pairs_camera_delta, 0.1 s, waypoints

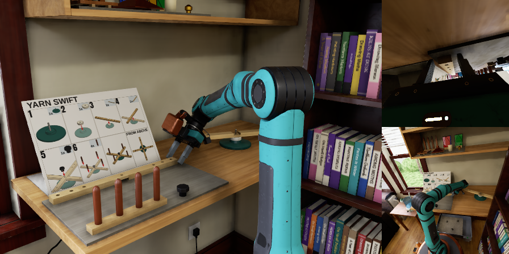R -58 116 1251, -51 82 -26, 69 20 -70, 56. Camera 481, 2 -96 -28

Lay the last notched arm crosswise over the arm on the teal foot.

position x=-10 y=-2 z=-11 rotation rx=-0.5 ry=+0.0 rz=+0.5
